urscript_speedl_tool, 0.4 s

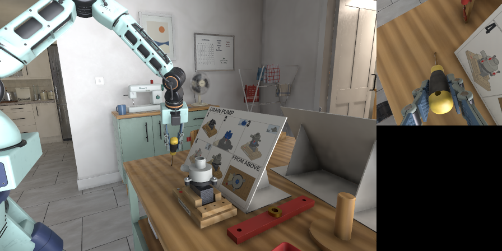R -70 243 816, -9 92 38, 98 1 21, 31. Base. Camera 374, -1 20 98, 100 4 0

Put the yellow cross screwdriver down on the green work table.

speedl(in_tool([-0.122, 0.002, 0.073, 0.00, -0.21, 0.00]), a=5)
rq_move(201)
set_base([0.000, 0.000, 0.000])
